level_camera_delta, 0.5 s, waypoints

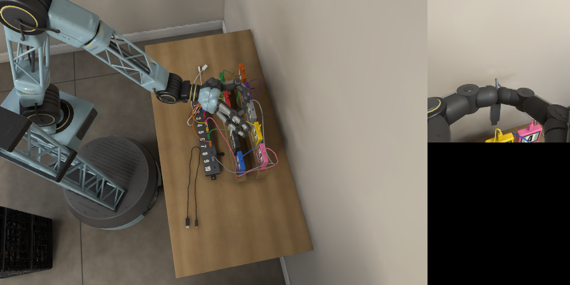R 120 969 517, 99 12 -12, -12 4 -99, 0, tips 0 -13 158, 30 111 168, 0 6 160, -30 111 168. Base. Camera 1420, 0 94 35, 100 0 0

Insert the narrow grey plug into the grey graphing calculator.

R546554573492498493500t500502499i500505495m500496498r500500500 B500500500
